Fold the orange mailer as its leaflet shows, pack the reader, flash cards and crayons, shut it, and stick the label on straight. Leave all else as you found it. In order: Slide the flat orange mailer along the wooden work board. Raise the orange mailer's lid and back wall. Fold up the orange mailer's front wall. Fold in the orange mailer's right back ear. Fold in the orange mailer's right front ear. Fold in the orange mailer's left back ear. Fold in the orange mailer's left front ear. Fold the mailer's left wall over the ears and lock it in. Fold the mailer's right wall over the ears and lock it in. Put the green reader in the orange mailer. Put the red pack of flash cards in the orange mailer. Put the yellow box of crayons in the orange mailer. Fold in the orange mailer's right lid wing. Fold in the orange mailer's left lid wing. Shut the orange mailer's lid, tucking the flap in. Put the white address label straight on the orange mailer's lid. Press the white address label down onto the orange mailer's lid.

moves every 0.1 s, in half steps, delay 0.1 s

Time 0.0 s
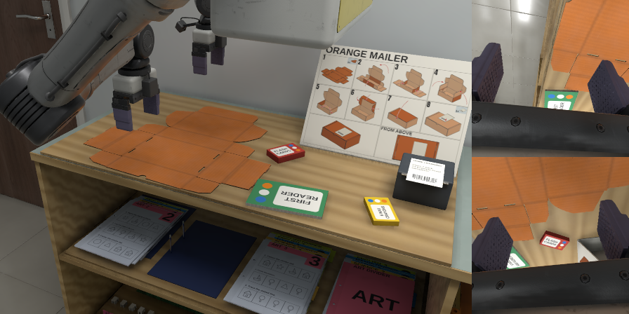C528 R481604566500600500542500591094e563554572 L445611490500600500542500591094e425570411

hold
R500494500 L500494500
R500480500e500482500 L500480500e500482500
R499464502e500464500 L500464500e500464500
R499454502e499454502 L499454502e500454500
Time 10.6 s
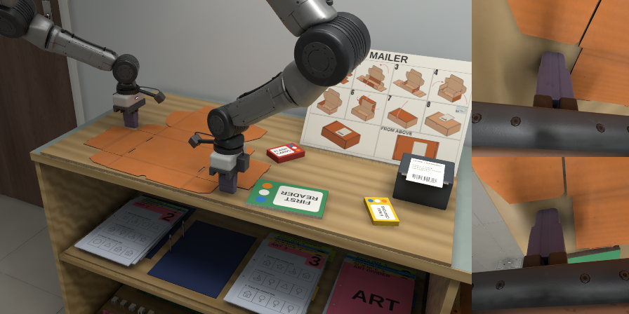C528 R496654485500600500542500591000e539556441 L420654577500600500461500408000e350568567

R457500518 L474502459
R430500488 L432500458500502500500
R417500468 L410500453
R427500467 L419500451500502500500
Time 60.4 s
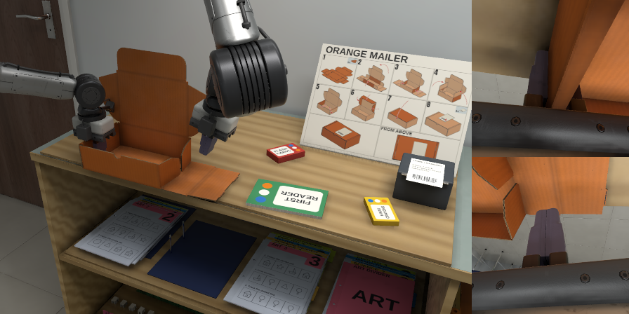C528 R483631491476597510588526461000e503559410 L409652523500600500591500459010e339575492

R533508481504500509500 L498506499
R542510477503500511500 L498506499
R539510477505500512500 L496506498
R539508477505500512500 L496506498499500497500
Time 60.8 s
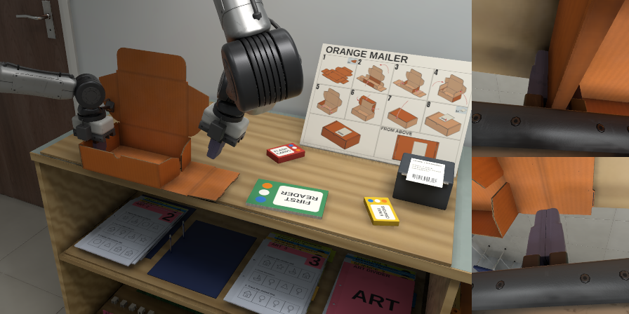C528 R490633487469594514586534462000e511553408 L408652523500600500591500459009e339574492

R539510477506500510500 L496506498497500494500
R534514482504500509500 L496506498496500491500
R529520483503500506500 L496506498496500491500
R524530488503500504500 L496506498497500492500
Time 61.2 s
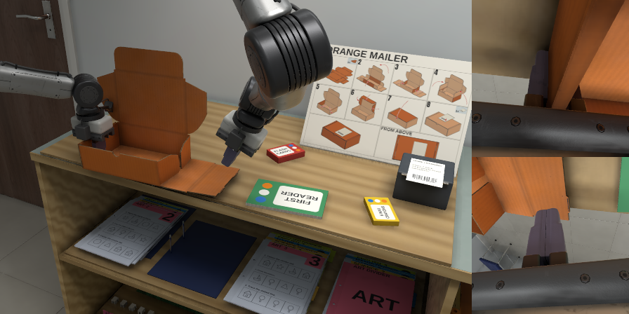C528 R498636483463591517583541463000e518548407 L408652523506600498591494459009e337574493

R516542490 L496506498497500494500
R504556497 L496506498498500495500
R491564504
R474552511
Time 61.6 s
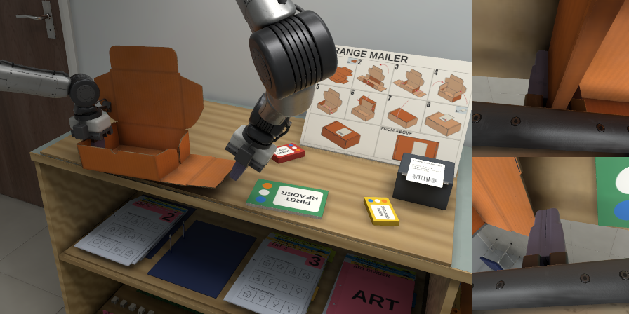C528 R500645482462591517583542463000e516553411 L408652523509599496591490460009e335573494

R463526515500500500520 L496506498500500500500
R467484512501500503500
R474450511502500505540
R468438513503500506540 L502506496501500503500
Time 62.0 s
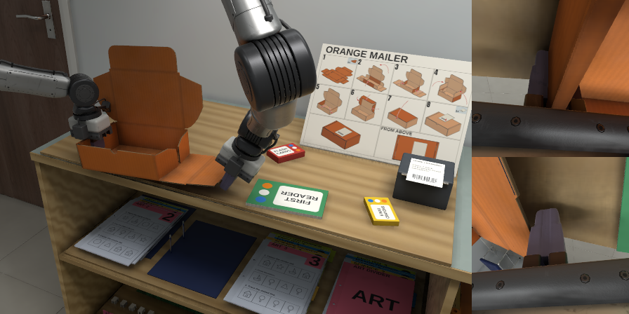C528 R493645485460590518582544464009e514555411 L407652523508600497591491460009e335573493

R460440515502500505540e489490483 L504506497501500503500
R455446517501500503540 L504506497501500503500
R451454520500500500540 L504506497502500505500
R445462523499500497539 L505506496503500506500
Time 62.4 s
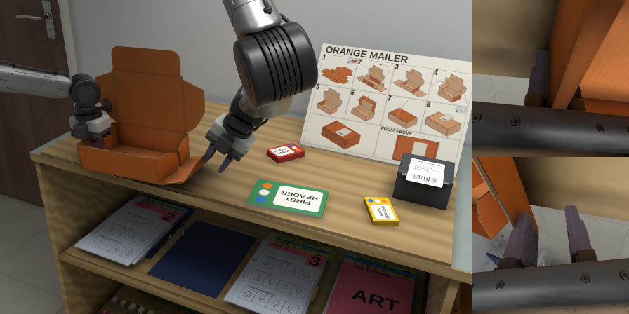C528 R486634488458589518581546464041e510554409 L408652523504600499591496460009e338574493

R440472525498500495500 L505506496502500505500
R440482525497500492500
R441492526496500491500 L504506497500500500500
R442506524496500491500
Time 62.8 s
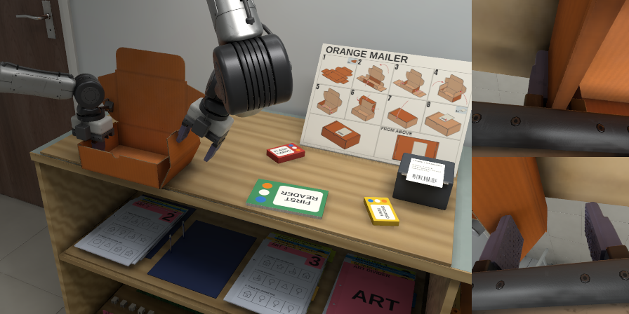C528 R473629494462591517583541464075e500560411 L408652523500600500591500460009e339574492

R445520523496500491491
R450534522493500487500
R456540520491500482482
R467536516491500475500
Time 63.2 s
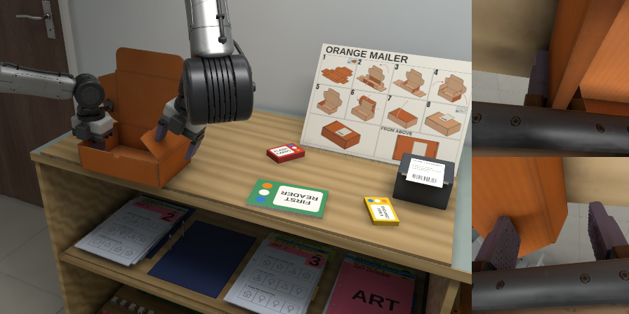C528 R461634499470595513587532462069e487568417 L408652523499600500591501460009e339574492

R478530511488500471485
R488526505485500468500
R497524501485502468500
R501530498491502477500
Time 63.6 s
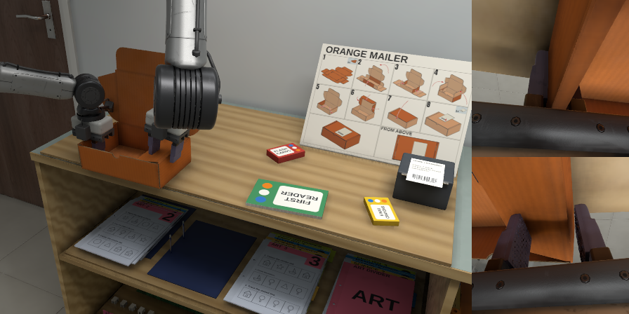C528 R456640501492600503591509460049e475572423 L408652523499600500591501460009e339574492

R504538497495500488497
R506546497
R506546497498500499487
R512530495
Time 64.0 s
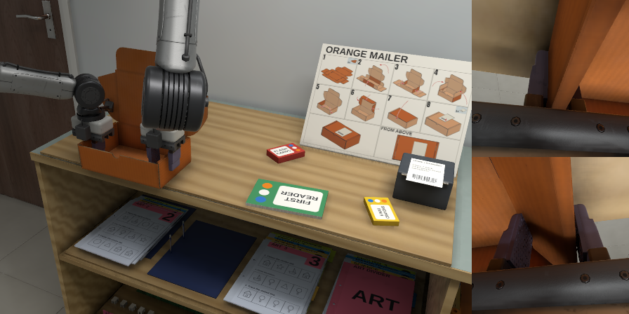C528 R457650501500600500591499459039e474574427 L408652523499600500591501460009e339574492

R512512495500500500461
R512504495
R514500494
R515502492
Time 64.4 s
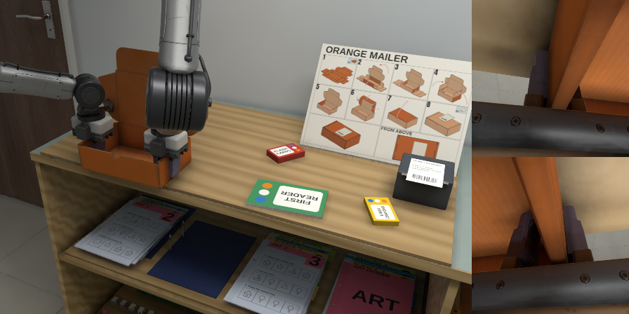C528 R459651500499600500592501460023e476573426 L408652523499600500591501460009e339574492

R513504493
R504504497
hold
hold
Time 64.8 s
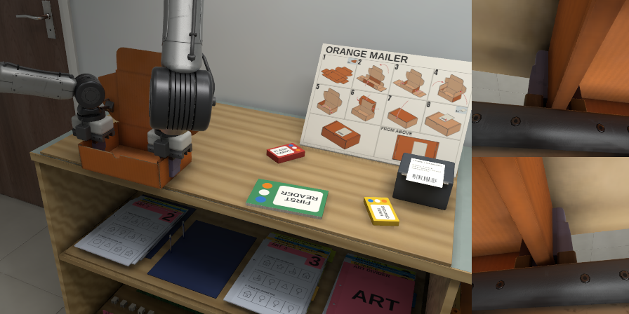C528 R460651499500600500592500460009e476573426 L408652523500600500591500460009e339574492

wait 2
R504514497500500500508
R504524497
R504530497
R504530497500500500508
R504528497
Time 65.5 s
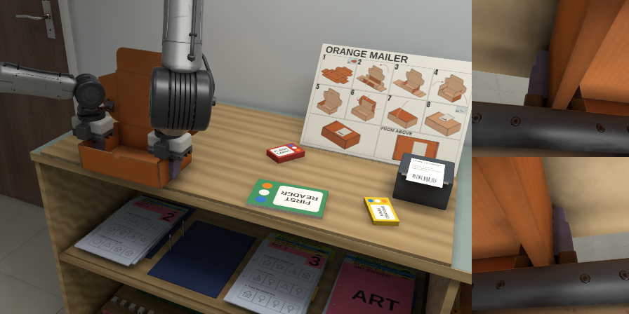C528 R460652499500600500592500460010e476573426 L408652523499600500591501460009e339574492

R504530497
R504532497
hold
hold
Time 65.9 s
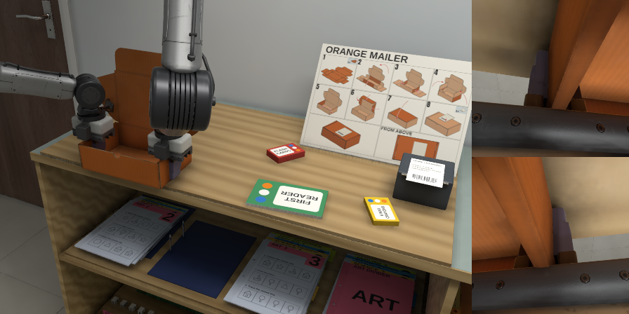C528 R460652499500600501592500460010e476573426 L408652523499600500591501460009e339574492

R504524497498500499490
R504516497 L502508501
R504508497 L510508519
R505502503 L520508540
R517502527500500500500 L529508558501500498500
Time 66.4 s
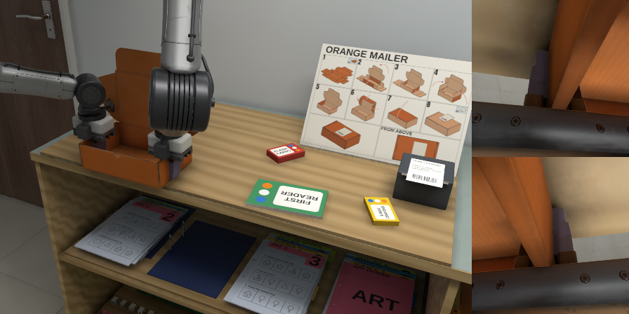C528 R462652501500600500590500456009e476574426 L410652526500600500590500456009e340576494

R526502554 L529508565500496500500
R530502568500494500500 L526508563500494500500
R528502562500496500523 L521508554500496500523
R518502539 L513508532
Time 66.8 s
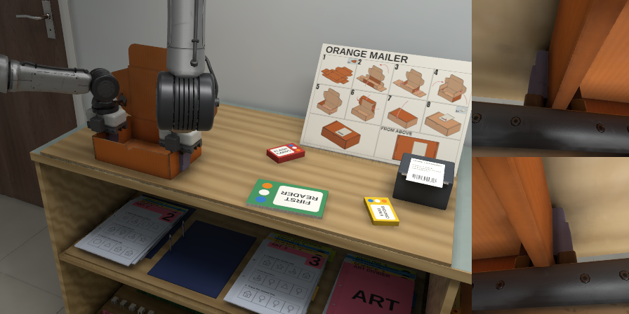C528 R467652513500600500591500458009e478578437 L415652537500600500590500457009e347579502

R508500515
L498506499
R500500500 L498504499
R500496500 L498500499
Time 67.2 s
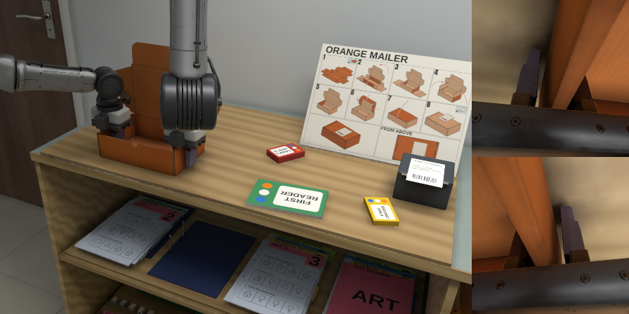C528 R468652515500600500591500458032e478579438 L416652539500600500591500458032e347580503

R500486500 L498490499
R500456500 L498460499
R500430500 L498428499e479492496
R500418500 L500416500
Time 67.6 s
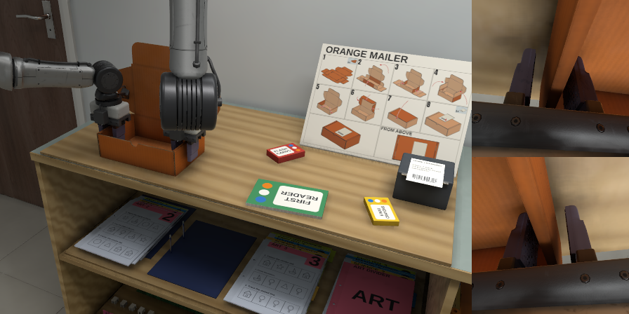C528 R468641515500600500591500458032e478578436 L415641539500600500591500458032e345579502

R500422500 L500422500
R501452498 L500452500
hold
hold
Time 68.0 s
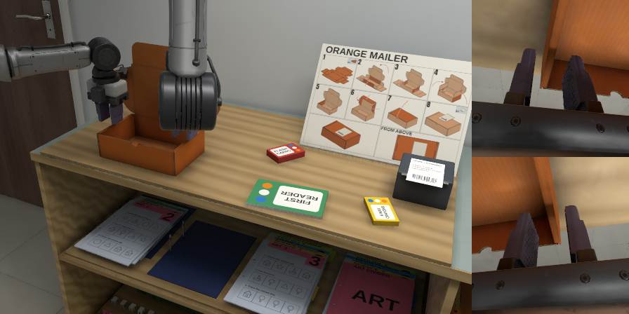C528 R468632514500600500591500458032e478577434 L415633539500600500591500458032e344578501

L500500500
hold
hold
R499500502
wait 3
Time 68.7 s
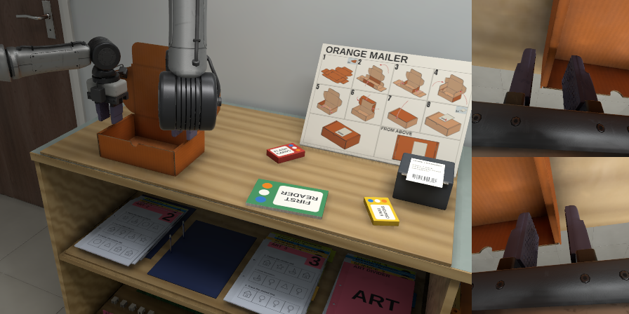C528 R468632515500600500591500458032e478577434 L415632539500600500591500458032e344578501

B500497500
B500489500
B500477500
B500464500
B500454500
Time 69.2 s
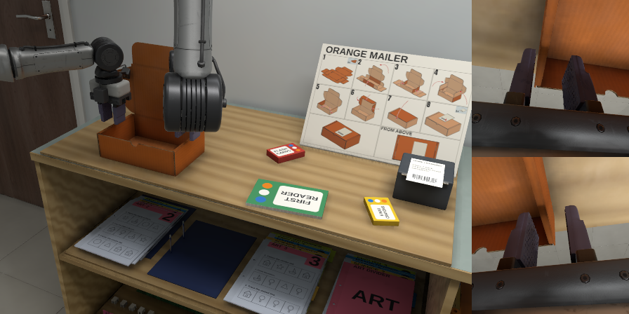C528 R476632511500600500591500458032e487577430 L423632535500600500591500458032e352578497

B500446500
B500441500
B500437500
B500436500
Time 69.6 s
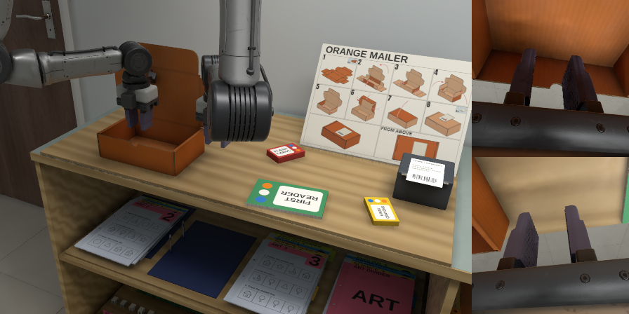C528 R496632502500600500591500458032e510577420 L443632526500600500591500458032e375578487

B500438500
B500443500
B501449500
B501458500
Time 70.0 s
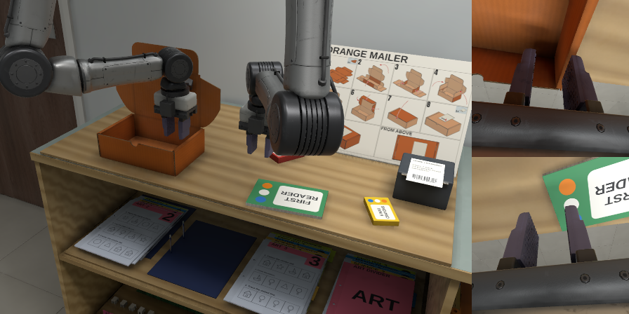C528 R520632490500600500591500458032e533577409 L468633514500600500591500458032e398578476

B499468500
B499479500
hold
hold
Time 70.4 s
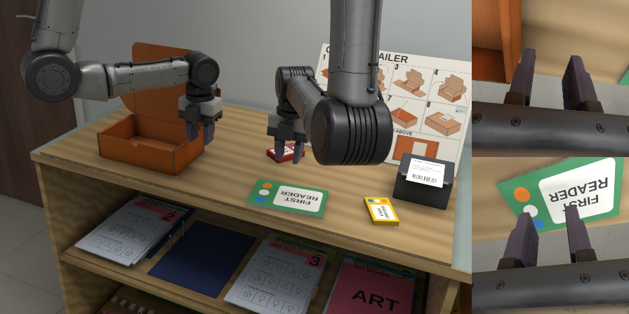C528 R532632484500600500591500458032e542577404 L480633508500600500591500458032e407578472

hold
hold
hold
hold
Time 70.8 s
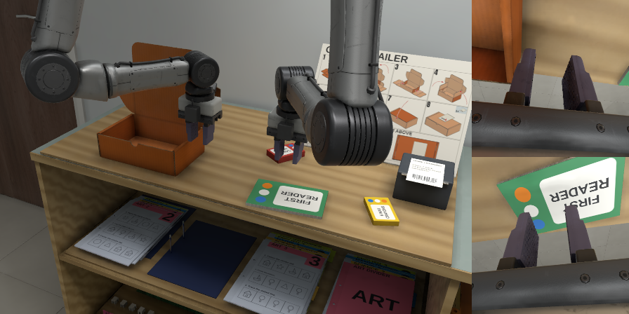C528 R531632485500600500591500458032e542577405 L479633509500600500591500458032e407578472

hold
hold
hold
R528494476496498491500 L515494472504496509500
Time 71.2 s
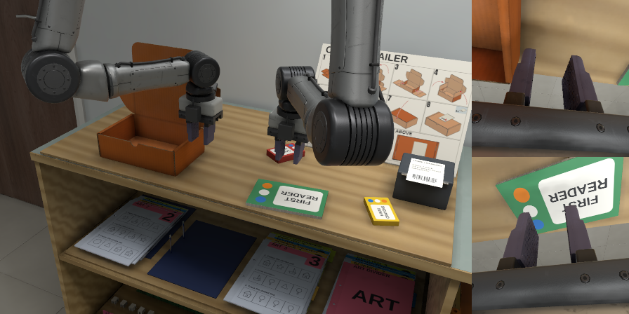C528 R531632485500600500591500458032e542577405 L479633509500600500591500458032e407578472

R556488453493494483500 L532488442509492518500
R570490439494492486500 L548490426506492514500
R566494442497492494500 L550496429501492507500
R559498447499492497500 L548498435501492503500
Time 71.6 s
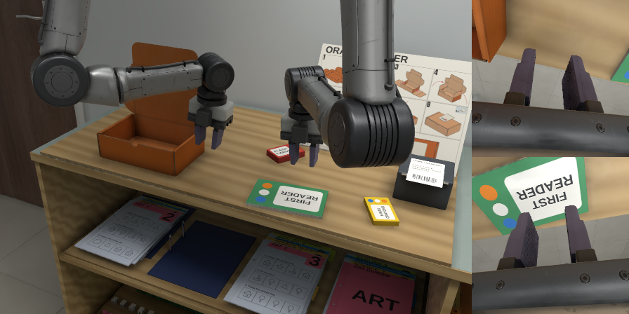C528 R545630474509599496592490463032e551572395 L488631496490599503593511464032e417578463

R560500446500492500500 L549500433500494500500
R562500442500492500500 L551500432500494500500
R557500446500492500500 L548500439500494500500
R535500468 L528498463
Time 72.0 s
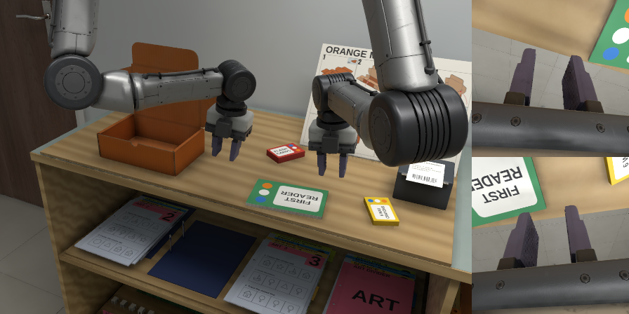C528 R558630462510599497594490469032e562563385 L498631481489599503594511468032e426577454

R511500492 L506500488500498500500
L496500503
hold
hold
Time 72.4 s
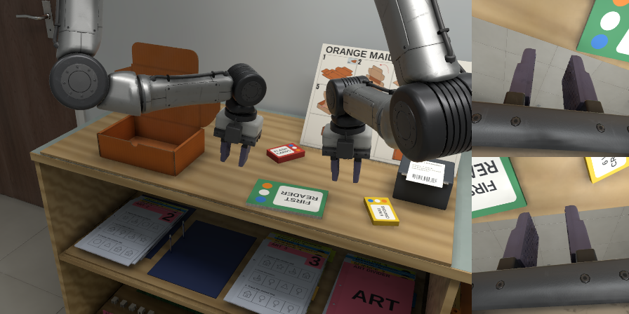C528 R559630461510599497595490469032e563562384 L499630480489599503594511469032e427576453

L500500500
R502516505 L501516507e500506513
R505542516 L506542514
R507560526 L510560523
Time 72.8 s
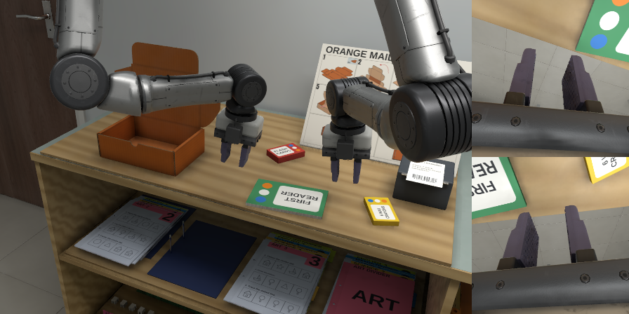C528 R559633461510599497595490469032e563564386 L500633480489599503594511469032e428578455

R507564526500498500500 L510564523
R507560522 L510560519498498499500
R504552518 L509552514
R501546512 L507546508
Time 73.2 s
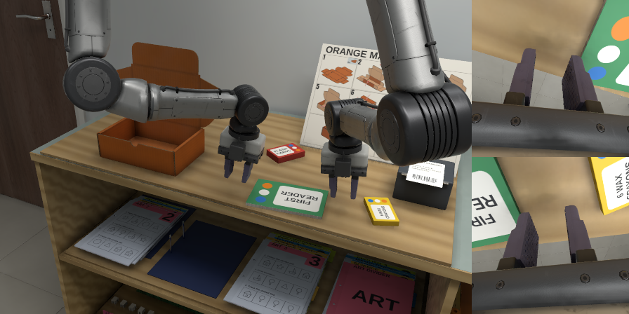C528 R561646467510599496595490470032e561569394 L502647485489599502595511470032e432580460

R497540505 L504540502
R493526501 L505526498
R490512502 L510512498
R489502503 L513504496
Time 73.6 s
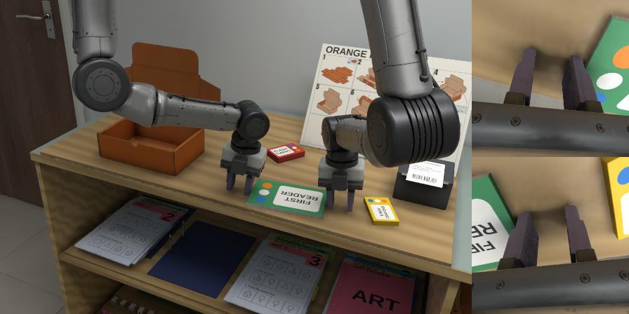C528 R559654468510599497595490470032e559571396 L503654486489599503595511470031e435580462

R491498504 L518504496
R494498503 L519504494
R500498500 L516504495
hold
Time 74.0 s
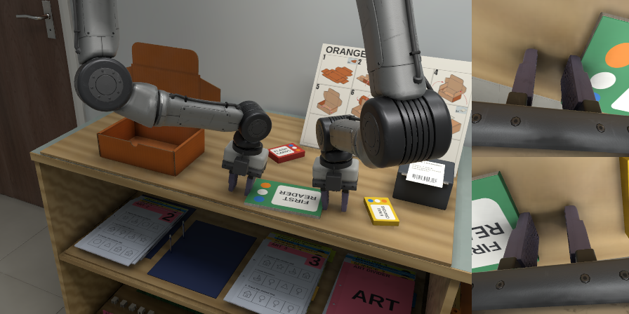C528 R557654469510599497595490470031e558572397 L504654485489599503595512470029e436580461

hold
R503486499 L516490495
R500472500 L515476497499502497500
R491466504 L504466505
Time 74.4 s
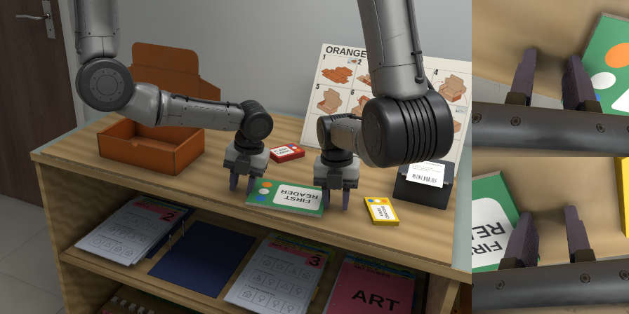C528 R559651468511599497595489470031e559571396 L505651485489599503595511470031e436580461

R477468513502502501500 L488466514
R465468524502504501500 L478466529499504497500e470502514
R457466534501504503500 L472464542499506497500
R449466541501506503500 L465464550500506500500
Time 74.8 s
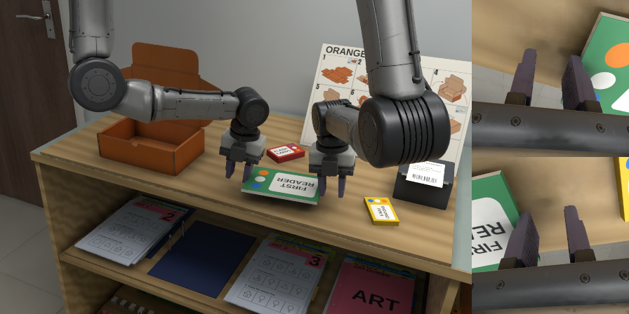C528 R553644473511599497594489468031e555572397 L500644491490599503594511467031e430580463

R447466542499506502500 L462466550500506500500
R445466541499506502500 L460464551499506497500
R445466546501506503500e466520534 L459464553499506497500
R443466545501506503500e465518536 L460464551501506498500
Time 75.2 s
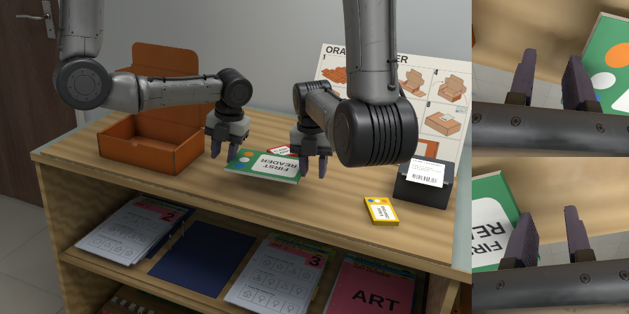C528 R541636483510599496592489463031e547577404 L489637504489599504592511462031e421581468

R446466544502506501500 L462466550501506498500
R444466543502506501500 L461466549498506499500
R447468540501506503500 L463466549498506499500
R466480527 L480478530
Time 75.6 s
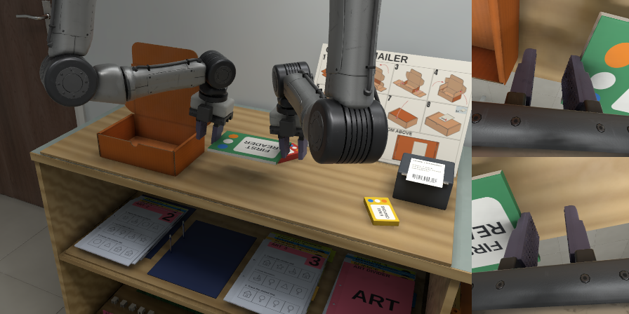C528 R531629492510599496590489458031e539580412 L480630515489599504590512458031e414580474

R486492510
hold
hold
hold
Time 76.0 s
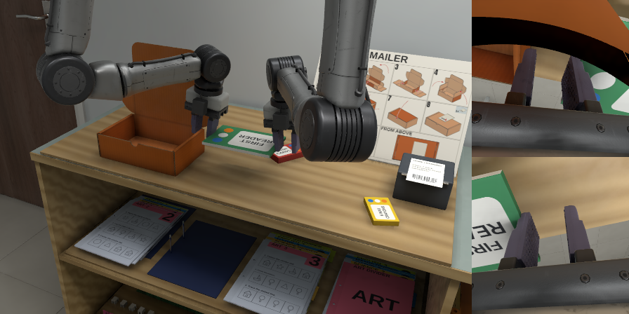C528 R531629492510599496590489458031e538580413 L480630515489599504590512458031e413580475

L505496498 B500503500
B500512500
B500524500
B500536500
